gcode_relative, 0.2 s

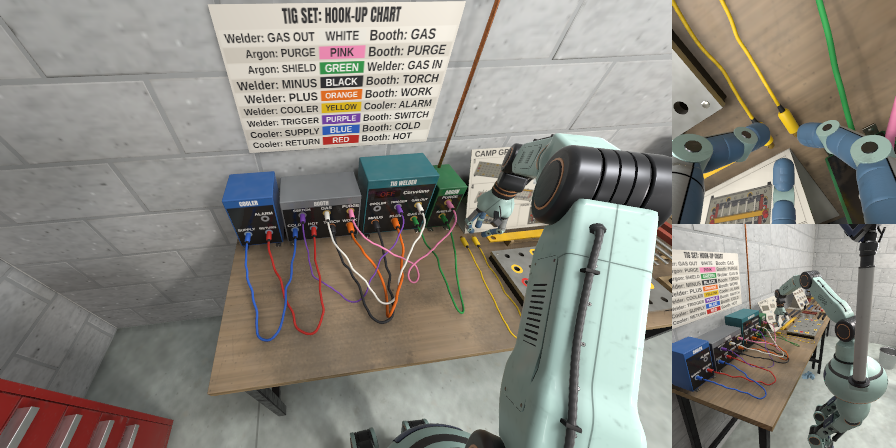R 516 -329 110, 2 1 -100, 89 46 2, 26, tips 0 -21 146, 18 10 147, -18 10 147. Base. Head -8 46. Camera 52 198 685, 69 -9 -72, -14 -99 0

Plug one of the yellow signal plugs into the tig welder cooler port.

G91 G1 X-1.1 Y-1.2 Z-28.8 A0.0 B0.3 C-0.1 S26.2
